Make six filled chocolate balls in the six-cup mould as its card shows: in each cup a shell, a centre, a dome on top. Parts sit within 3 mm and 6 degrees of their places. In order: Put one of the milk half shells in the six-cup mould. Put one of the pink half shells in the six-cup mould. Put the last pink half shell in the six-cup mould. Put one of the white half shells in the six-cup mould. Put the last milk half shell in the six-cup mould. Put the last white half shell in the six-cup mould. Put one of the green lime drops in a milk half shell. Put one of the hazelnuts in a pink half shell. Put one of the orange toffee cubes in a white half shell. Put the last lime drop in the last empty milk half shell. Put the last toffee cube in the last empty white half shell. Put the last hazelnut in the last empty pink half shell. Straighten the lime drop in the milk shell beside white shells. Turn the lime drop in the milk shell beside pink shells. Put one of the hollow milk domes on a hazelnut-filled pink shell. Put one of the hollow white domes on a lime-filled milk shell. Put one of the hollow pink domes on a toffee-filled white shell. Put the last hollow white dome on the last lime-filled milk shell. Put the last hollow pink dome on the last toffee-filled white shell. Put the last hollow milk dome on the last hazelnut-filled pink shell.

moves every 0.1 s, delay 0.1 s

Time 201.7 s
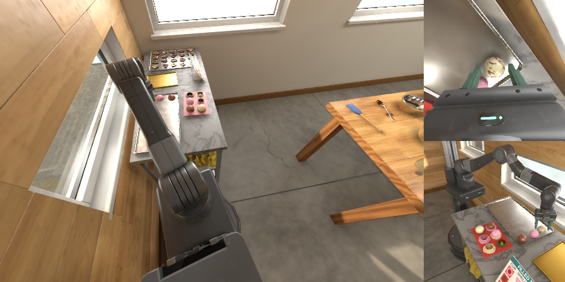C556 R397671451500600500412500548062e428577370

hold
hold
hold
R500499499500500500486
hold
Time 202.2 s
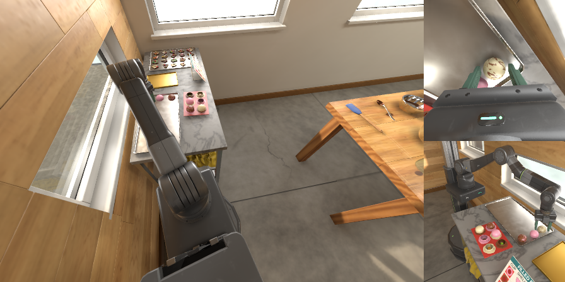C556 R397672451500600500412500548062e428578371

hold
hold
R501496499
R501492499
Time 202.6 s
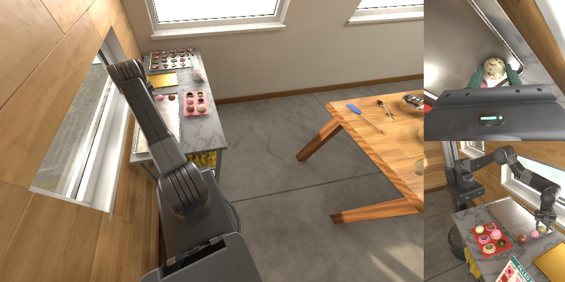C556 R396672451500600500412500548050e428578371

R501484499500502500500
R501475499500506500500
R506468500500510500500
R515464501500514500500
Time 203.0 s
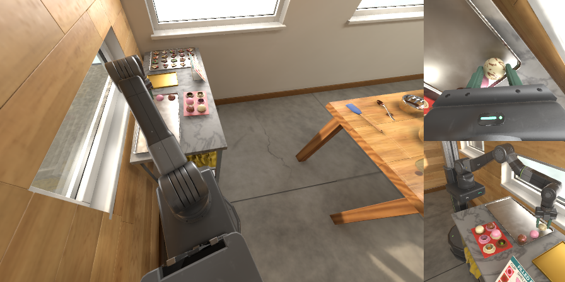C556 R397666451500600500414500551050e428575369

R527467503500516500500
R537476503500517500500
R543487504500517500500
R545494505500517500500
